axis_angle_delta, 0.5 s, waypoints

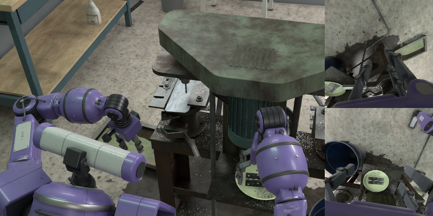R 486 -470 248, 0 0 -100, 0 100 0, 128. L 615 26 158, 25 -3 -97, 38 92 7, 44. Camera -426 -532 1287, 72 29 -63, 32 -95 -8

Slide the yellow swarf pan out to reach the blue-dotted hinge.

right position: 0.0 0.0 0.0
left position: -2.9 -8.3 -2.0; rotation: 0.17 -0.33 -0.93 20.8; gripper: 2.5
